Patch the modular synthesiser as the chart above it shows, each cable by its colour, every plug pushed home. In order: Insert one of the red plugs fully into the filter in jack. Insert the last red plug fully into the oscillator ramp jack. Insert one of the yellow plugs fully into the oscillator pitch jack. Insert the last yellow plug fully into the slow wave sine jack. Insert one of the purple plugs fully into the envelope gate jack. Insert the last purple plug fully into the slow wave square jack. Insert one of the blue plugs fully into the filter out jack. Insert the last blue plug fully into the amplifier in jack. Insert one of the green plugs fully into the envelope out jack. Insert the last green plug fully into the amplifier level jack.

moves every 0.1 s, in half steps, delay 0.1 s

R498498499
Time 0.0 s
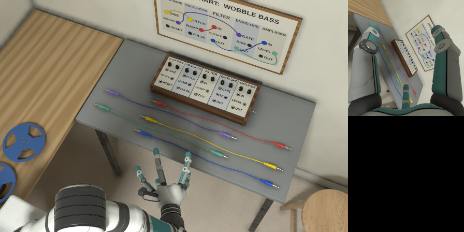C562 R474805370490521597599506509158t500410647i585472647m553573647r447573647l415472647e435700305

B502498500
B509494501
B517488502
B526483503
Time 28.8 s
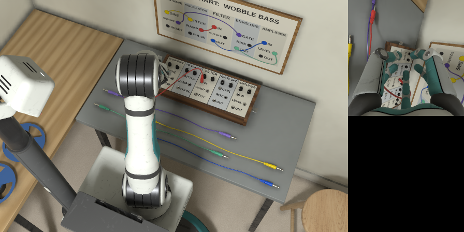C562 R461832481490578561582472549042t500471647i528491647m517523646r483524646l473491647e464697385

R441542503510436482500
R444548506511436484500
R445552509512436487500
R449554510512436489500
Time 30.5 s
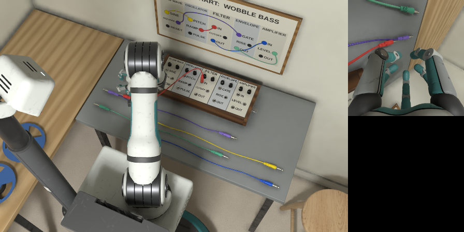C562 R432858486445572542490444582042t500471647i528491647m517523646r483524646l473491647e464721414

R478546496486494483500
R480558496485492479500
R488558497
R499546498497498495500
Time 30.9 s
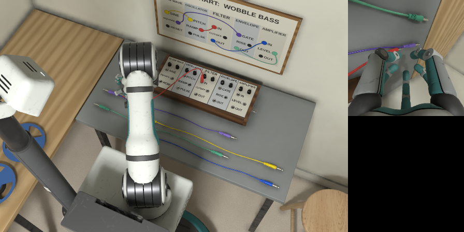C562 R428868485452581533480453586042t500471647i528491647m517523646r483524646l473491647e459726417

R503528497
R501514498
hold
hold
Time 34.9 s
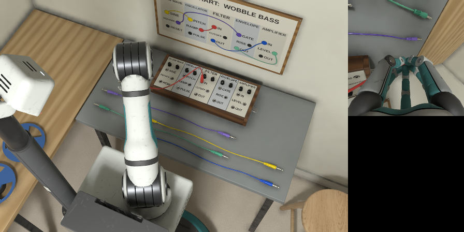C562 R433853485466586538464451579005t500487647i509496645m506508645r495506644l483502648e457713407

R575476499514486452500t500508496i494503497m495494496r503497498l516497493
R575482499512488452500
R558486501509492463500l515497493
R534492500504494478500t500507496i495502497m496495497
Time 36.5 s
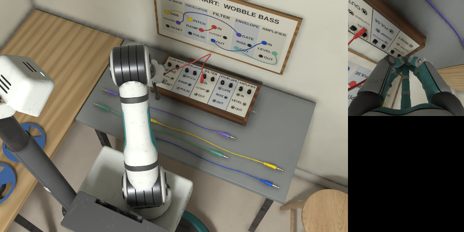C562 R468845486523586546423488562005t500487647i508496645m506508646r495506644l483502648e457707400

R588506505481492444500t500507497i496502498m496495497r502499499l514497495
R584518506478492448500i496502498l514497494
R567528505478494456500
R549534504479494465500t500508495i494503496m495494495r503497498l516497493
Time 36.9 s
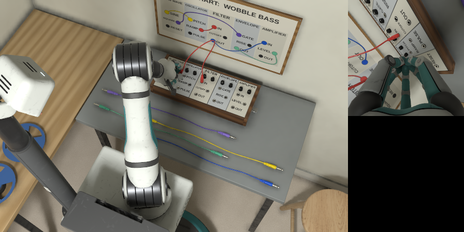C562 R488847488552577538421527555005t500487647i509496645m506508646r495506644l483502648e458713407

R529530502485496475500t500507496i496502497m496495496r502499499l514497494
R514518502492498485500t500505497i497502498m497496498r501500500l512496495
R506508500i498501499m498497498
R503502497499500498500t500506497i497502498m497496497l513497495
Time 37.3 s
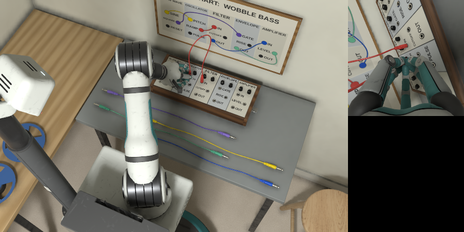C562 R495853489565569531427548548005t500487647i509496645m507509646r495506644l483502648e457722415

hold
hold
Ri496502498m496495497r502499499
hold
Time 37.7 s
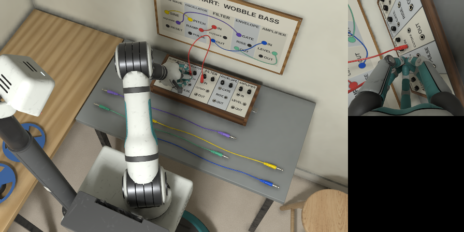C562 R496853488566569530427549548005t500487647i509496645m507509646r495506644l483502648e457723415

R501502498
R501508498501500502500
R501510496
R501508496t500506497i497502498m497496497r501500499l512497495
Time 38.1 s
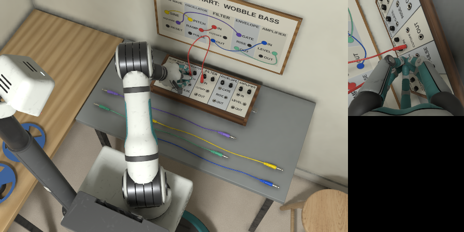C562 R495855488565569531427548548005t500487647i509496645m507509646r495506644l483502648e457724416

R501508496
R501510498t500505497m497496498r501500500
R501510498t500506497m496496497r501499500l513497495
R501508498t500507497i496502498m496495497r502498499l514497494
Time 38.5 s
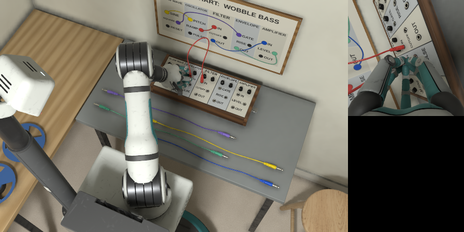C562 R496857488566569531427548548006t500487647i509497645m507509646r495506644l483502648e457725417

R501510496i495502497m496494496
R501512496m496495497
R501510498t500505497i497501498m497496497r500501500l510498495
R501508498t500504498i498501499m497497498r499502501l508499496
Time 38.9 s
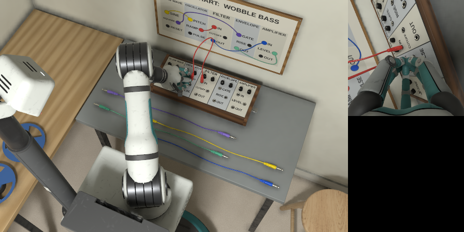C562 R495859488565569531427548548003t500489647i509497645m507509646r496505643l487497647e457727418

R501508496t500499500i502499502m500500501r497504504l501500500
R501508496m500499500
R501506496r498503502
Rt500501499l502501499
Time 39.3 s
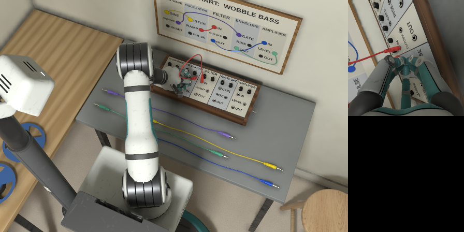C562 R495861488565569531427548548009t500487647i511497647m508511648r493509647l487496648e457728419

hold
Rm499499499
R497494495t500498499i504499499m501502499r498502500l498499499
R492488493t500494499i507498499m503505499r496505500l495498499
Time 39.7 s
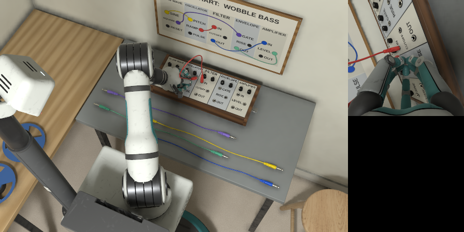C562 R495862488565569531427548548010t500487647i511496647m508511647r493510646l488496647e457729419

R479476487t500491500i510497500m505507500r494508500l491497500
R466462482t500489500i511496500m507509500r493509500l489497500
R457452477t500489500i512496500m507509500r493510500l488497500
R455448474i508497500m505507500
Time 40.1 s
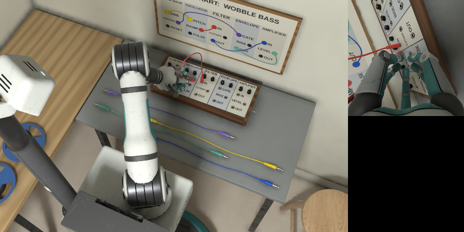C562 R490856486565569531427548548029t500477646i521493646m513518646r487518646l479493646e454724416

R453448476
R453448476i502499501
R457452477
R465458479
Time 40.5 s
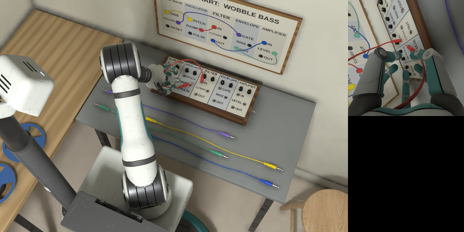C562 R479845481565569531427548548042t500471646i527491646m517523646r483523646l472491646e449716408

R475470486
R486482492
R493490494
hold
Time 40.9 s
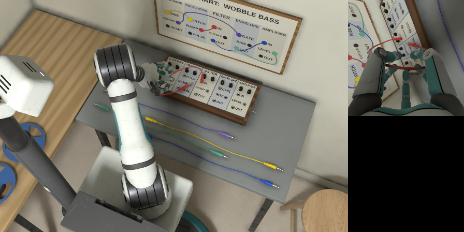C562 R474839478565569531427548548042t500471646i528491647m517523646r483523646l472491646e447711403

hold
hold
hold
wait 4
R504496499505506504500
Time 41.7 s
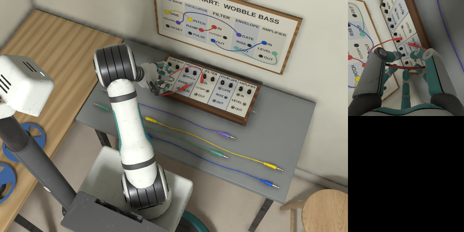C562 R474839478565569531427548548042t500471646i528491647m517523646r483523646l472491646e447711403

R506494500513514506500
R511494499524526511500
R513494500531534515500
R514494502532538518500
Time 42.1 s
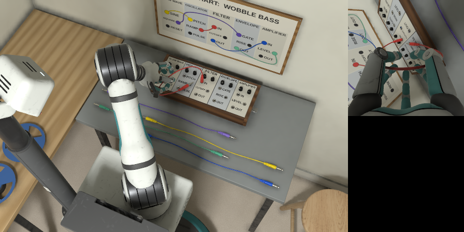C562 R476839479565569530432537563042t500471646i528491647m517523646r483523646l472491646e447710403

R514494502532538518500
R514496502533538516500
R515496500535540517500
R515498500535540517500
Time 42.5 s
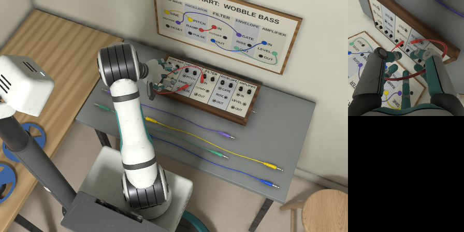C562 R479838480565570529451510586042t500471646i528491647m517523646r483523646l472491646e449710403

R514498502533538516500
R514498502533538516500
R514496502533540516500
R514496502533540516500
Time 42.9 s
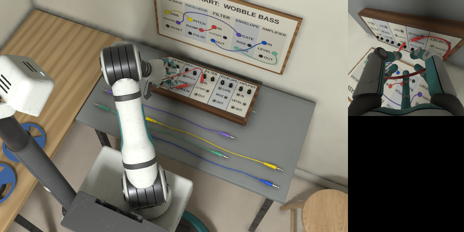C562 R481838480565571527479482596042t500471646i528491647m517523646r483523646l472491646e451710403

R514496502533538516500
R514498502533538516500
R515498500533540516500
R515498500533540516500
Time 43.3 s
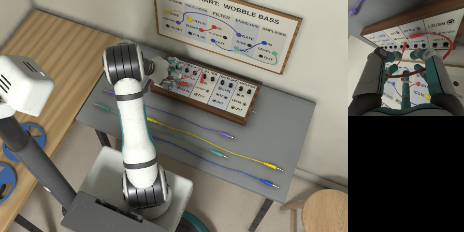C562 R484838481564572526510458590042t500471646i528491647m517523646r483523646l472492646e452710404

R514498502533540516500
R514500502533540514500
R515500500533540514500
R515500500533540514500
